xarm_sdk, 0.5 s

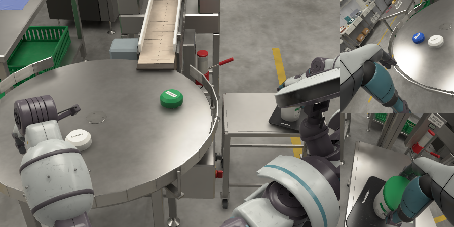R 723 -716 643, 0 1 -100, 97 25 0, 90, tips 21 4 154, 30 114 155, 5 115 155. L 634 589 1153, 0 0 -100, -100 0 0, 119, tips 22 14 152, 30 -130 154, 6 -130 154. Camera -367 939 2021, 62 -51 -60, -66 -75 -4
right.set_servo_cartesian([723.5, -715.7, 642.5, -179.9, -0.4, 104.4])
right.set_gripper_position(643)
right.move_thumb(21.5, 4.2, 154.0)
right.move_index(29.7, 114.1, 155.1)
right.move_middle(5.5, 115.1, 154.7)
left.set_servo_cartesian([633.8, 589.1, 1152.6, -180.0, -0.1, -89.9])
left.set_gripper_position(850)
left.move_thumb(21.5, 13.6, 151.9)
left.move_index(29.9, -129.6, 153.6)
left.move_middle(5.8, -130.1, 154.5)

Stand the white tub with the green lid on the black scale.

right.set_servo_cartesian([723.5, -715.7, 640.1, -179.7, -0.4, 104.4])
right.set_gripper_position(674)
right.move_thumb(21.4, 1.4, 153.8)
right.move_index(29.9, 116.8, 154.9)
right.move_middle(5.4, 118.0, 154.7)
left.set_servo_cartesian([634.3, 588.6, 1152.5, -180.0, 0.0, -89.9])
